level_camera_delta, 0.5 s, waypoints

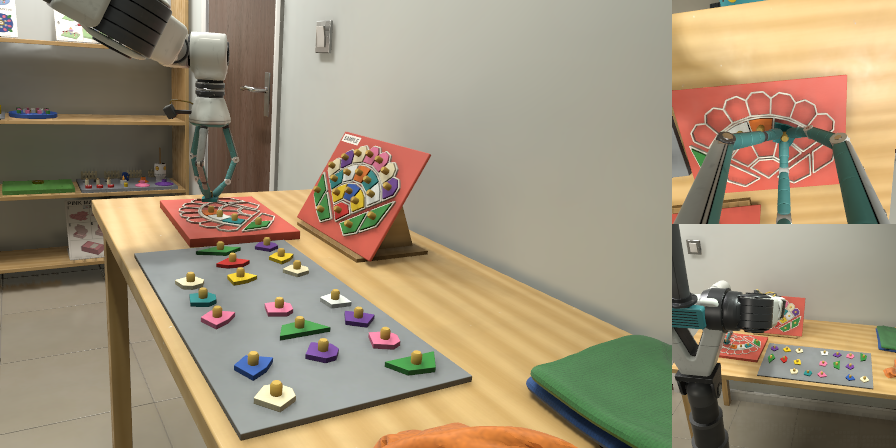R -256 285 1236, 0 100 1, 16 -1 99, 8, tips 0 -9 199, 9 6 199, -10 6 199. Base. Camera 1125, 2 26 96, 100 -6 0

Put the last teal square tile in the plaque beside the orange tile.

R501519500500499499492t500509497i486493494m514493495 B500500500
